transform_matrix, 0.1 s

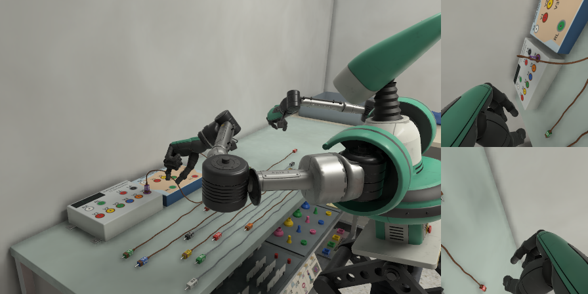R 554 -394 970, 0 -66 -75, 100 -1 1, 12, tips 15 28 124, 15 66 126, 7 44 74, -10 40 66, -21 39 59. L 558 274 976, 0 66 -75, -100 -1 -1, 11, tips 15 -28 124, 15 -66 125, 6 -43 74, -10 -40 66, -21 -39 60. Base. Camera -107 979 1419, 54 -77 -34, -81 -58 2
right matrix: 0.011 1.000 0.001 0.554 0.751 -0.008 -0.660 -0.394 -0.660 0.008 -0.751 0.970; gripper: 0.012; thumb: 0.015 0.028 0.124; index: 0.015 0.066 0.126; middle: 0.007 0.044 0.074; ring: -0.010 0.040 0.066; little: -0.021 0.039 0.059
left matrix: 0.019 -1.000 0.001 0.558 -0.751 -0.014 0.660 0.274 -0.660 -0.013 -0.751 0.976; gripper: 0.011; thumb: 0.015 -0.028 0.124; index: 0.015 -0.066 0.125; middle: 0.006 -0.043 0.074; ring: -0.010 -0.040 0.066; little: -0.021 -0.039 0.060
base: 0.000 0.000 0.000

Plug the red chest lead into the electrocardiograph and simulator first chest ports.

right matrix: 0.007 1.000 -0.008 0.550 0.732 -0.011 -0.681 -0.401 -0.681 -0.002 -0.732 0.971; thumb: 0.016 0.028 0.124; index: 0.015 0.065 0.126
left matrix: 0.017 -1.000 -0.002 0.555 -0.733 -0.014 0.680 0.275 -0.680 -0.010 -0.733 0.975; gripper: 0.012; thumb: 0.016 -0.028 0.124
